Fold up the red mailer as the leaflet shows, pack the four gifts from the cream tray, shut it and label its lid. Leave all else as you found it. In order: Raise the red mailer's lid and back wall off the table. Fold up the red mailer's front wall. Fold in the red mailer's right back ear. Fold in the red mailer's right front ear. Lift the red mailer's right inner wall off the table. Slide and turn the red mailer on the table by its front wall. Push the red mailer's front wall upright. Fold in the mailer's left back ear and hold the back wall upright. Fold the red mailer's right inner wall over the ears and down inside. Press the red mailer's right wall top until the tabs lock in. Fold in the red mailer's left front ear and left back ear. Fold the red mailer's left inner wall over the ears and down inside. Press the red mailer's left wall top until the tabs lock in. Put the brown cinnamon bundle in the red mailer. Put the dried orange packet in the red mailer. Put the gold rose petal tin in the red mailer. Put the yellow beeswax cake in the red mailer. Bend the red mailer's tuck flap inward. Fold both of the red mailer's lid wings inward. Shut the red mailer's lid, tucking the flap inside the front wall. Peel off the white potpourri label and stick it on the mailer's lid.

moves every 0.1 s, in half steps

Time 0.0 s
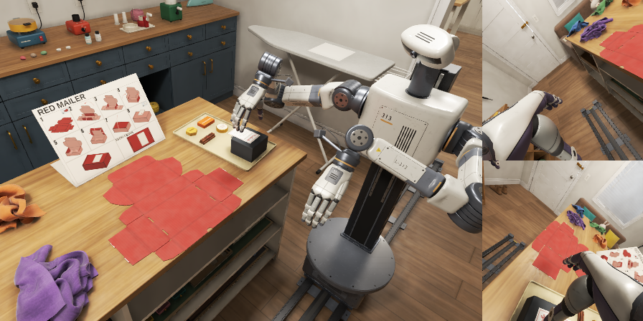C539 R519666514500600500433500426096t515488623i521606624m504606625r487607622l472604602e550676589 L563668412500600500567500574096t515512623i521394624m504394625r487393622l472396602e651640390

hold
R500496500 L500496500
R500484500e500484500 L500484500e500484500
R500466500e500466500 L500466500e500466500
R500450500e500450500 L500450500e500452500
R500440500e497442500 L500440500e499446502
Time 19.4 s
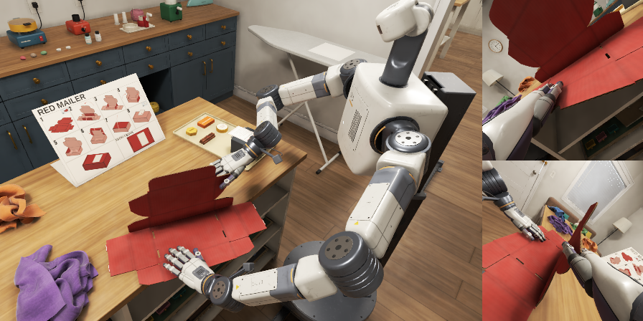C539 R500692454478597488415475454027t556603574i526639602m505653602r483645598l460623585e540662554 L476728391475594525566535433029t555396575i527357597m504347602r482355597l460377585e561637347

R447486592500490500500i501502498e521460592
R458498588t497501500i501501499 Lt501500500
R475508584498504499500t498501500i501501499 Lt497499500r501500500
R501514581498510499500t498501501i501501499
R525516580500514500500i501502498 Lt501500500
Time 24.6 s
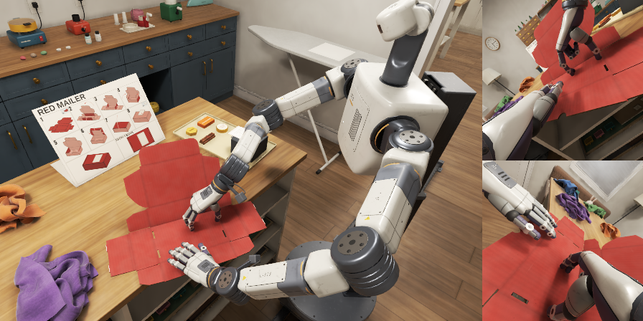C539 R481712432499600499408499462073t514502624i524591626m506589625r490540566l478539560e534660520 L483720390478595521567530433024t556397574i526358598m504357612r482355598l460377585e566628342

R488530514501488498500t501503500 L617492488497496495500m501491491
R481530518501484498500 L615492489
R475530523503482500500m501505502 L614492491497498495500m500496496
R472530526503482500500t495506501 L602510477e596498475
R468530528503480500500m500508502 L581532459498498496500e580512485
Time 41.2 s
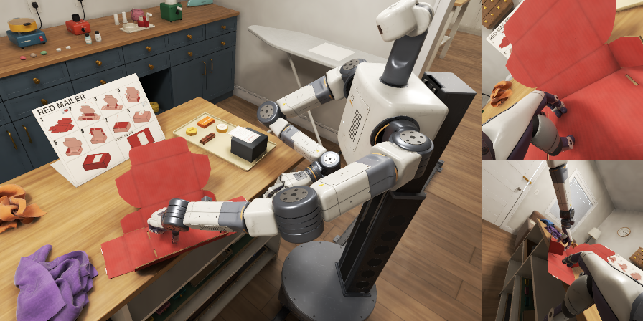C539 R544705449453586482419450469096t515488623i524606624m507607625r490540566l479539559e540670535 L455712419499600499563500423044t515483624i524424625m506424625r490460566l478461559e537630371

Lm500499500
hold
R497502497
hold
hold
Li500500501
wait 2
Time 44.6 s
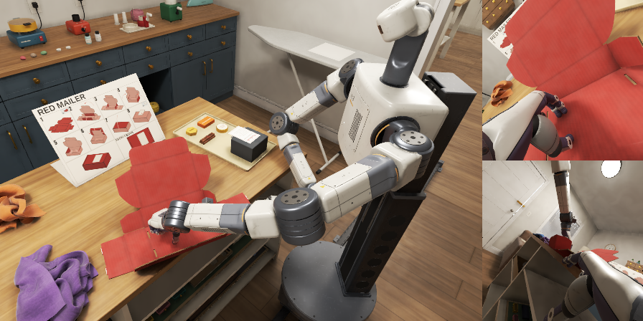C539 R533728447432566468440425472096t515488623i524606624m507606625r490540566l479539559e555684543 L456712419499600500564501423041t514481623i524425625m506425625r490460564l479461558e537631370

R477432496502508494500e476478503
R470430495504508493500e474476499
R466434494504508493500m499501500e477478499
R461436493502510491500e476478495
R457442489502508491500e475478489
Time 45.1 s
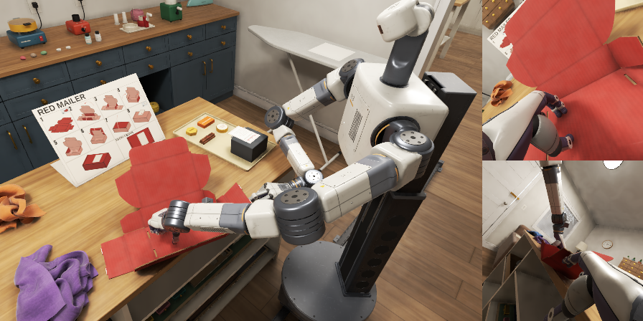C539 R526710446434571475434430475096t515488623i524606624m506605626r490540566l479539559e549679543 L456712419499600500564501423040t514480624i524425625m506425625r491459565l479461558e537631371

R449448485504506490500e474476488
R442452481504506490500e473474485
R439460479502506491500e475474481 Ll500500501
R434466475502506491500e477474477
R437476475502504491500e477476477
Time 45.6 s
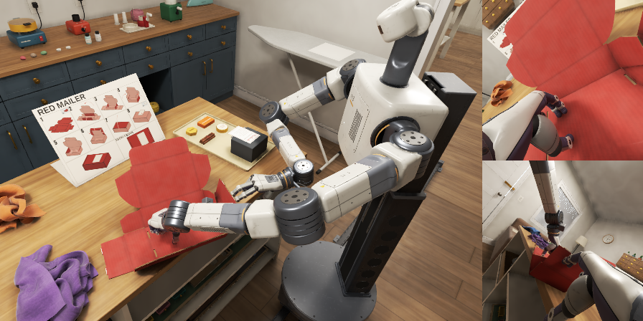C539 R513698442439576480427435477096t515488623i524605625m506607625r490540566l479539559e542673538 L456712419499600500564500423040t514480624i524425625m506425625r490459565l479461559e537631371

R446486474504502490500
R451490474505500488500i500502499
R454492473503500487500
R482496490504500490500i500503499
R537502519501500493500e505504515
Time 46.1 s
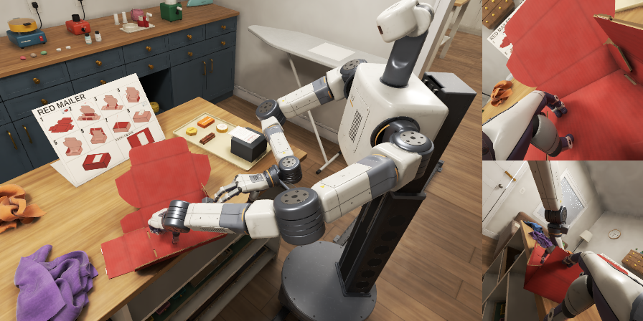C539 R504695436445582483422443476096t515488623i524605624m506607625r490540566l479539559e539669534 L456712419499600500564501423040t514480624i524425625m506425625r490459565l479461559e537631371

R578508541502500491500e513514530
R593512549505500486500e518518531
R585504545510500477500e516516522
R575488539512500468500e508508512
R554464529512500462500i500499500m501500500e496494499
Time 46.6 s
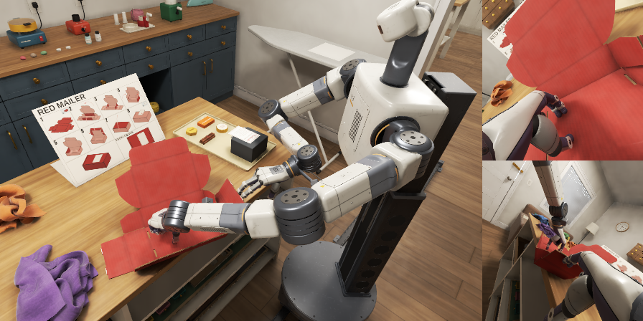C539 R525695447458590487414456473096t515488623i524607624m506607625r490540566l479539559e542672540 L456712419499600500564501423040t514480624i524425625m506425625r490459565l479461559e537631371

R534440519511500460500e478472483
R518420510513500458500e467460468
R509412505514500459500e458444460
R506426502512500468500e462442467
R499460502507500482500e476460482
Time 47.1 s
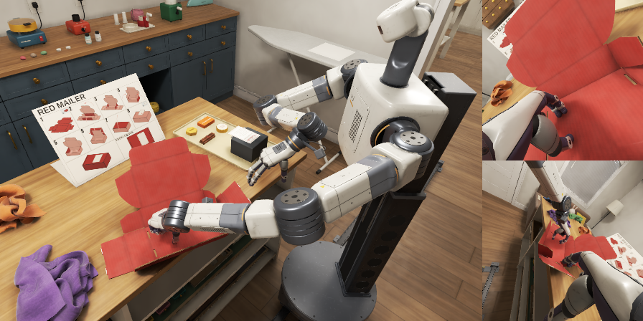C539 R532677451488599496405488470096t515488623i523606624m507607625r490540566l479539559e535662533 L456712419499600500564500423041t514480624i524425625m506425625r490459565l479461559e537631371

R497490500e493486496
hold
hold
hold
hold
R493506499
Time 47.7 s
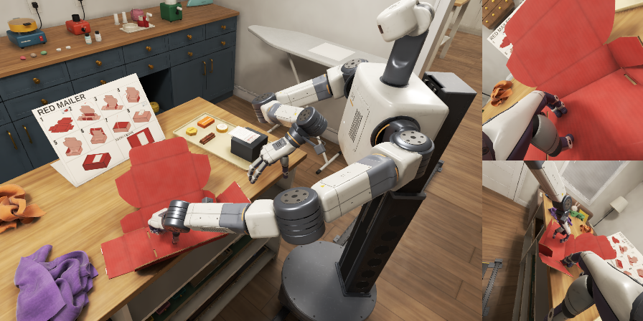C539 R533676451491600497405491470096t515488623i523606624m507607625r490540566l479539559e534660533 L456712419499600500564500423041t514481624i524425625m506425625r490459565l479461559e537630371

R491506498
hold
hold
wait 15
L505492497t501502501
L507454495t501497501i500504501m500504501r500500501
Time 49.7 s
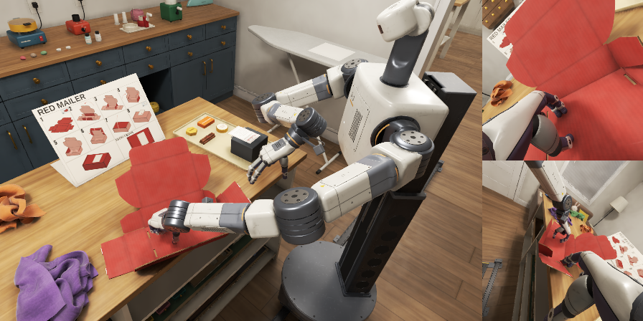C539 R532676451491600497405491470096t515488623i523606624m507607625r490540566l479539559e534660533 L456712418500600499563500423041t515481624i523424625m506425625r490459565l479461559e537630370

L509418484503502500500i500504500
L520406467505504504500t500495500i500505500m500505500
L540430439509508508500t500495499
L552464416515514510500t500487497i500507499m500506498r500500498l500499498
L560486398519518511500t500496499i500502499m500503499r499500500l500500501
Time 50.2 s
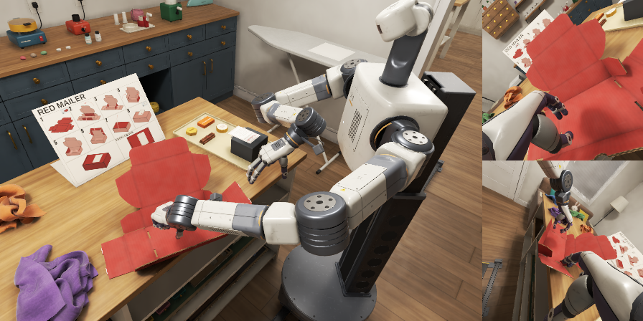C539 R532676451491600497405491470096t515488623i523606624m507607625r490540566l479539559e534660533 L461696411497600503560505420031t515476624i524430625m506430625r491459566l479461559e548622356

L554494404519518511500t500492499i499505499m500505499r500500498l500500499
L533514447512512508500t500506502i500497501m500498501r500500502l500500501
L508538494506506502500i500498501
L490556523
L486554522
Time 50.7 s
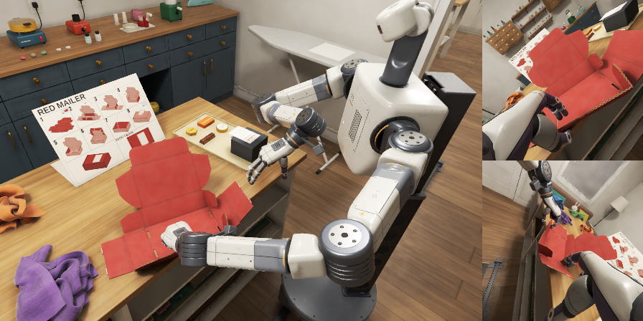C539 R532676451491600497405491470096t515488623i523606624m507607625r490540566l479539559e534660533 L469700398491598515551518416028t515474625i523431625m506431625r490459566l479461559e556630349

L491536513
hold
hold
L502500501t500493500i500505500m500505500
hold
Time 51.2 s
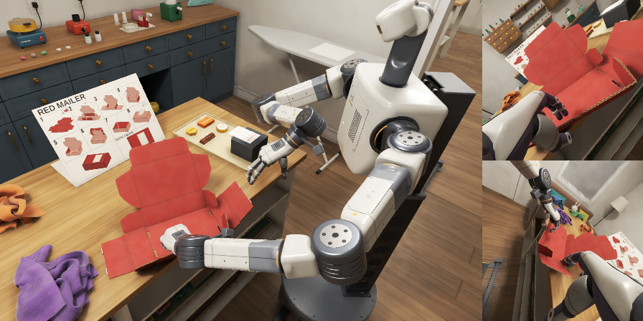C539 R532676451491600497405491470096t515488623i523606624m507607625r490540566l479539559e534660533 L468705400491598515551517416027t515474625i523432625m506432625r490459566l479461559e555632350

Li500505500m500505500
Lt500495500i500505500m500505500
Lt500495500i500505500m500505500
Lt500495500i500505500m500505500
Lt499495500i500505500m500505500
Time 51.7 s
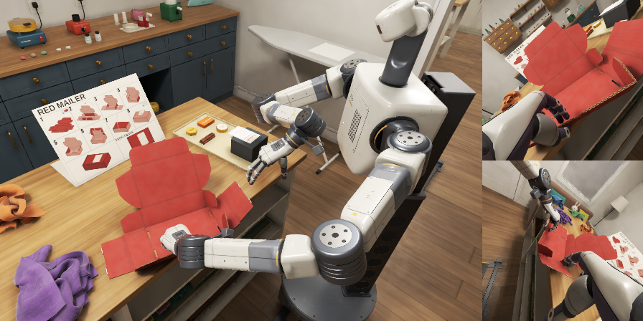C539 R532676451491600497405491470096t515488623i523606624m507607625r490540566l479539559e534660533 L468705400491598515551517416010t516465625i523440626m506440625r490459566l479461559e555632350

Lt499495500i500505500m500505500
Lt500495500i500506500m500505500
Lt500494500i500506500m500505500
Lt501494498i500502499m500502499
Lt502486494i499505497m499505496r500500498l500500499
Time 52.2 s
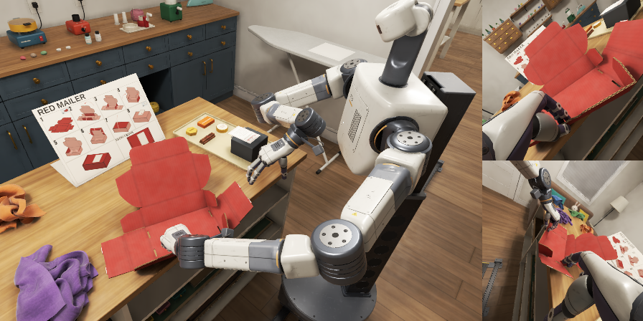C539 R532676451491600497405491470096t515488623i523606624m507607625r490540566l479539559e534660533 L468705400491598515551517416001t515461626i524446626m507445626r490459566l479461559e555632350

Lt502478490i498508495m499509494r500500497l501500497
Lt502478490i497510495m499511494
Lt502480491r500500497
Lt503480492r500500497l500500498
Ll500500498
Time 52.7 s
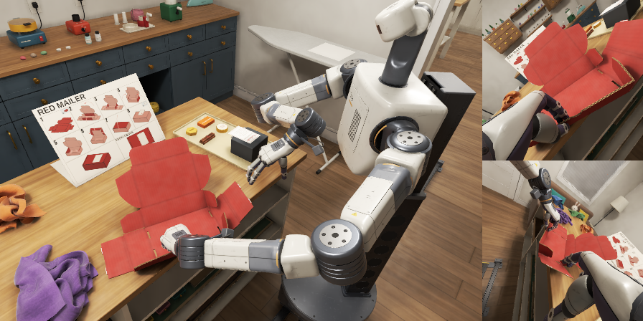C539 R532676451491600497405491470096t515488623i523606624m507607625r490540566l479539559e534660533 L468705400491598515551517416000t514459624i523446625m506445625r490460563l479461556e555632350

Lr500500497l500500498
Lr500500497l500499498
hold
Lr499499497l500499498
hold
L503498500
L503496500r500499499l500499499
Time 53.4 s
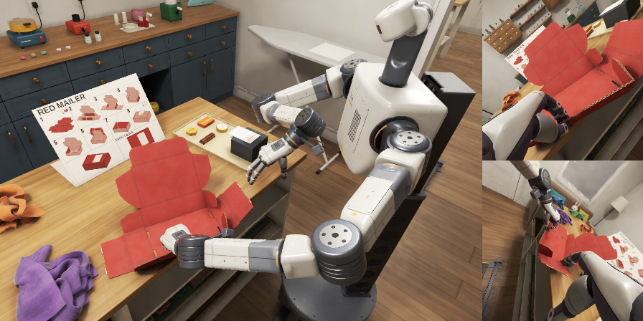C539 R532677451491600497405491470096t515488623i523606624m507607625r490540566l479539559e534660533 L468705400491598515551517416000t514459624i523446625m506445625r490459557l478459552e555632350

hold
hold
Lr500499499
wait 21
Lt502480492i499509497
Le496488502
Le492478503
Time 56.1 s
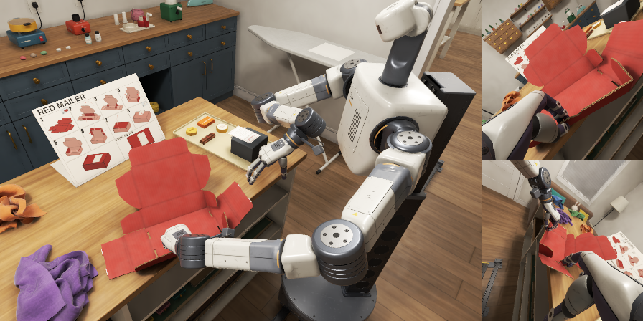C539 R532677451491600498405491470096t515488623i523606624m507607625r490540566l479539559e534660533 L468704400491598515551517416000t514459624i524446625m506445625r490457556l478458551e555631350

Le490470505
Le489470506
Le488470508
R499500502t500504501i500497501m500497500 Le486472509
R489500519498498499500t500516501i500483502m500488500e494478532 L511500515500488500500
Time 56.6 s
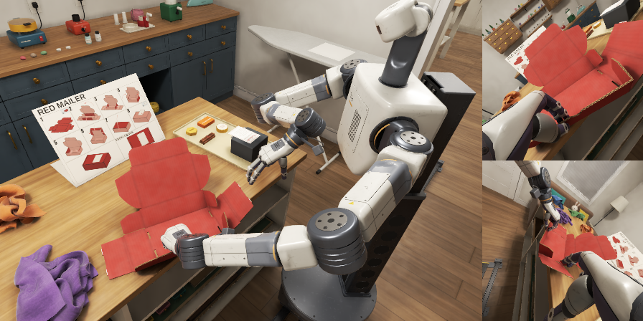C539 R532676451491600497405491470096t516489623i523606624m507606625r490540566l479539559e534660533 L468704400491598515551517416000t514459624i524446625m506445625r490457556l478458551e552624352

R473500546500494497500e492464573 L528500538500474500500
R463500566500490497500t499513500i500487500m500488500e503468600 L544500557500464500500
R461500572500488497500t499505500i500497500m500488500e517480605 L547498565500462500500
R466500560500490497500t499504500i500496500m500495500e520488589 L539498555500468500500
R471500546500492497500t500503500m500495500 L527498542500476500500
